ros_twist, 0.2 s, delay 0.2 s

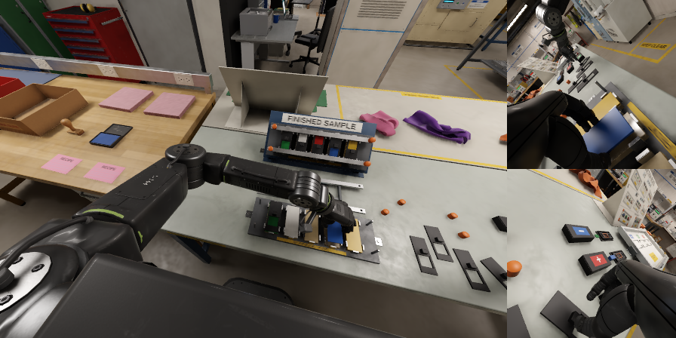R 336 -628 931, 0 0 -100, 47 -88 0, 14, tips 13 21 104, 13 58 105, 5 37 62, -9 33 56, -18 33 49. L 352 -182 923, 4 -17 -99, 0 99 -17, 35, tips 12 -14 104, 20 -62 105, 5 -62 105, -9 -36 47, -18 -35 42. Base. Camera 126 14 1427, 60 14 -79, 22 -97 0

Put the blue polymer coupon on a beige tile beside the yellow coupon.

right_twist: {linear: {x: 0.003, y: 0.000, z: -0.049}, angular: {x: -0.04, y: -0.01, z: -0.03}}
right_gripper: {position: 0.013}
right_thumb: {thumb_x: 0.000, thumb_y: 0.000, thumb_z: 0.000}
right_index: {index_x: 0.000, index_y: 0.000, index_z: 0.000}
right_middle: {middle_x: 0.000, middle_y: 0.000, middle_z: 0.000}
right_ring: {ring_x: 0.000, ring_y: 0.000, ring_z: 0.000}
right_little: {little_x: 0.000, little_y: 0.000, little_z: 0.000}
left_twist: {linear: {x: -0.011, y: 0.007, z: -0.008}, angular: {x: 0.00, y: 0.00, z: 0.00}}
left_gripper: {position: 0.020}
left_thumb: {thumb_x: 0.000, thumb_y: 0.000, thumb_z: 0.000}
left_index: {index_x: 0.000, index_y: 0.000, index_z: 0.000}
left_middle: {middle_x: 0.000, middle_y: 0.000, middle_z: 0.000}
left_ring: {ring_x: 0.000, ring_y: 0.000, ring_z: 0.000}
left_little: {little_x: 0.000, little_y: 0.000, little_z: 0.000}
cmd_vel: {linear: {x: 0.000, y: 0.000}, angular: {z: 0.00}}
